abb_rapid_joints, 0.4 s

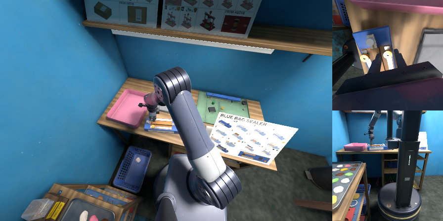R joints -47 59 79 0 42 121, 403 365 867, 0 0 -100, 96 28 0, 38. Torso joints 591. Base. Head 14 56. Camera 10 172 1605, 54 13 -83, 24 -97 0
MoveAbsJ [-46.8,58.8,79.1,-0.1,41.9,120.6], vmax, fine, tool0;
g_MoveTo 38.0;
Set_torso [591.5];
Set_base [0.0,0.0,0.0];
Set_head [14.1,56.0];

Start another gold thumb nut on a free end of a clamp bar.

MoveAbsJ [-44.2,55.1,81.1,-0.1,43.6,112.7], vmax, fine, tool0;
Set_base [-0.2,0.0,0.0];
